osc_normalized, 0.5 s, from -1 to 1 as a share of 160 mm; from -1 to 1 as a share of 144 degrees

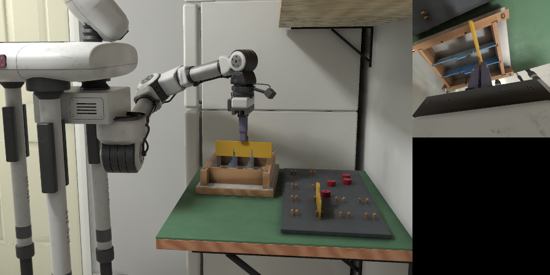R 559 168 1035, 0 1 -100, -13 -99 -1, 2. Base. Camera 654 -1289 1303, -14 97 -18, 99 14 -1

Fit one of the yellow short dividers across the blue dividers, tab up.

[-0.064, 0.110, -0.088, -0.002, 0.002, 0.017, 0.99, 0.000, 0.000, 0.000]
